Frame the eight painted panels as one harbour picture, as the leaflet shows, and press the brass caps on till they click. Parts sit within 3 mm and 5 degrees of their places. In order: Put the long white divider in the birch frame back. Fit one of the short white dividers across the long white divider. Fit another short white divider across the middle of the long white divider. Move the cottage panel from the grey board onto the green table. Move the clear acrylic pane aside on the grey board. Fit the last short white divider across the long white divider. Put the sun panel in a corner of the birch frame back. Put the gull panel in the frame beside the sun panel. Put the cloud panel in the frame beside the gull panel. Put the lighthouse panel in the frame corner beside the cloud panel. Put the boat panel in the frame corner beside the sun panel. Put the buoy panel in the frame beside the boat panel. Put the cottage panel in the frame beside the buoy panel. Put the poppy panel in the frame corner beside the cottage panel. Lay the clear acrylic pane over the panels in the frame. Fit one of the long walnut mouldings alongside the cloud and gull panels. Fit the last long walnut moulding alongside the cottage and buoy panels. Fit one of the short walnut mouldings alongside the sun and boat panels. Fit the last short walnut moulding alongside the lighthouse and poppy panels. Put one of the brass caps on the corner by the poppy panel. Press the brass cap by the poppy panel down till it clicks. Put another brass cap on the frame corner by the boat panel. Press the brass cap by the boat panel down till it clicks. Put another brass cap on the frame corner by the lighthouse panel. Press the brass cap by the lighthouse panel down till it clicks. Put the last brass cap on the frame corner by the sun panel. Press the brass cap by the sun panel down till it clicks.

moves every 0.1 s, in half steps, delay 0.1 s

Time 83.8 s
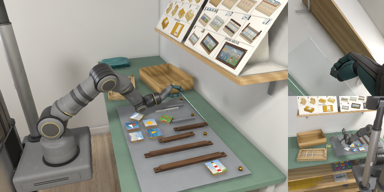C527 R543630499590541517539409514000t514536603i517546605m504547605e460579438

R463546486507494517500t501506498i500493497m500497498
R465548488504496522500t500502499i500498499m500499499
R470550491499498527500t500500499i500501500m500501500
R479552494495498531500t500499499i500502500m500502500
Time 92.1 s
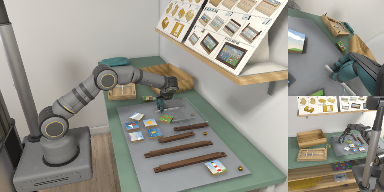C527 R518653503500600500473500596006t513530604i518548606m503549605e459583449

Rt500504500i500494499m500495500
Rt500501500i500497499m500499500
Rt500506498i500496498m500499499
Rt501509497i499495498
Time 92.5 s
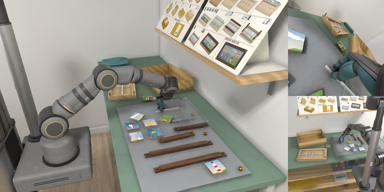C527 R518653503500600500473500596002t513530605i518545606m503546606e459583449

hold
Rt501509497i499493498m500497499
R500500500
hold
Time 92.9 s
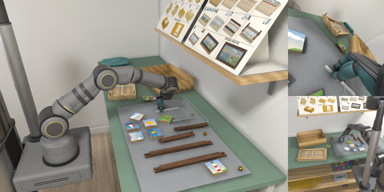C527 R518653503500600500473500596001t513532605i517545606m503546606e459583449

hold
R489500496
R478498492
R463498486
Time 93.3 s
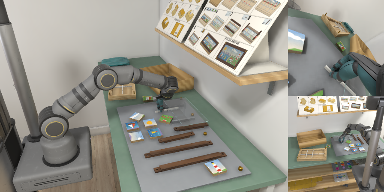C527 R517653503500600500473500596001t513532605i518545606m503546606e459583449

R453498484
R446498483
R442498482
R442496482
